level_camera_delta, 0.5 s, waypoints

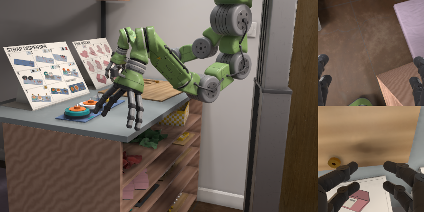R -246 368 2110, -30 93 19, -53 0 -85, 39, tips 18 -27 147, 18 27 147, -18 27 147, -18 -27 147. L -119 316 1101, -33 91 -26, -75 -8 66, 126, tips 18 74 147, 18 -74 147, -18 -74 147, -18 74 147. Base. Camera 449, 1 24 97, 100 -3 0

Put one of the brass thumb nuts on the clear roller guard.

R515517596499518499501t500500500i500500500m500500500r500500500 L500500501500500500500 B500500500
